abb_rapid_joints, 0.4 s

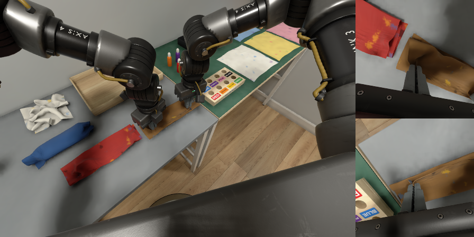R joints 110 20 -120 109 -61 7 -18, 504 -158 36, 5 3 -100, -26 97 1, 2. L joints 110 -4 -116 108 -60 9 57, 435 2 36, 6 1 -100, 60 -80 2, 2. Torso joints 629. Base. Head -14 55. Camera 120 -18 514, 56 -14 -82, -24 -97 0
T_ROB_R: MoveAbsJ [109.5,20.4,-120.3,109.3,-60.6,7.0,-18.1], vmax, fine, tool0;
T_ROB_R: g_MoveTo 2.0;
T_ROB_L: MoveAbsJ [110.4,-3.8,-115.6,108.1,-60.3,8.7,57.2], vmax, fine, tool0;
T_ROB_L: g_MoveTo 2.4;
Set_torso [629.0];
Set_base [0.0,0.0,0.0];
Set_head [-14.0,55.1];

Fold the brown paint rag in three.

T_ROB_R: MoveAbsJ [109.2,21.5,-120.4,112.4,-60.2,3.8,-16.5], vmax, fine, tool0;
T_ROB_R: g_MoveTo 3.7;
T_ROB_L: MoveAbsJ [110.4,-5.5,-115.7,109.2,-61.1,6.9,59.6], vmax, fine, tool0;
T_ROB_L: g_MoveTo 3.6;
Set_base [-0.1,0.0,0.0];
